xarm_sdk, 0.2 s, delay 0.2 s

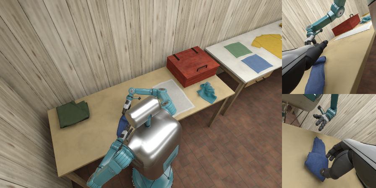R 454 -146 878, -5 25 -97, -17 95 26, 37, tips 15 21 124, 21 73 125, 4 73 125. L 283 1 849, -1 -48 -88, -49 77 -41, 29, tips 56 -104 74, 27 -144 96, 4 -153 102. Base. Camera -281 397 2299, 43 -44 -78, -75 -66 -4
right.set_servo_cartesian([454.0, -146.1, 877.9, 165.0, -0.2, -169.6])
right.set_gripper_position(329)
right.move_thumb(14.7, 20.7, 124.2)
right.move_index(20.7, 72.8, 125.1)
right.move_middle(3.8, 72.9, 125.3)
left.set_servo_cartesian([283.1, 1.3, 849.4, -155.0, -14.1, -153.7])
left.set_gripper_position(261)
left.move_thumb(55.6, -103.9, 74.4)
left.move_index(26.8, -143.8, 96.4)
left.move_middle(3.9, -153.0, 102.4)
base.move(0.0, 0.0, 0.0)

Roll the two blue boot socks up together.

right.set_servo_cartesian([454.5, -148.8, 856.9, 157.0, -0.3, -170.5])
right.set_gripper_position(331)
right.move_thumb(14.9, 20.4, 124.3)
right.move_index(20.7, 72.9, 125.1)
right.move_middle(3.8, 73.0, 125.2)
left.set_servo_cartesian([283.1, 1.4, 849.3, -155.0, -14.1, -153.7])
left.set_gripper_position(260)
left.move_thumb(54.7, -103.9, 74.4)
left.move_middle(3.7, -153.4, 101.9)
base.move(-0.1, 0.1, 0.0)
